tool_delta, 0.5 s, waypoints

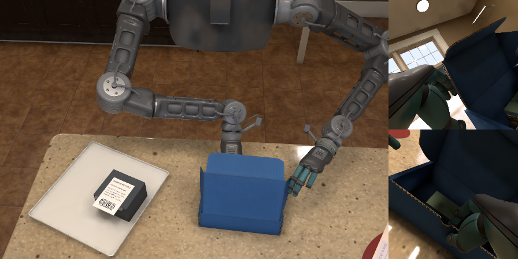R 104 1096 797, 0 100 0, -7 0 -100, 0, tips 15 42 123, 24 54 124, 6 53 124, -10 43 56. L 274 1021 703, -39 75 -52, 44 66 62, 48, tips 15 -16 124, 24 -78 126, 6 -78 125, -10 -40 66. Base. Camera 1150, -1 74 68, 100 2 0

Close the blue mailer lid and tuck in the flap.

R501499504500500499501t506536478i495482491m499483489r500500500 L535478517505506509499t500500500i501500499m500500500r500500499 B500500500
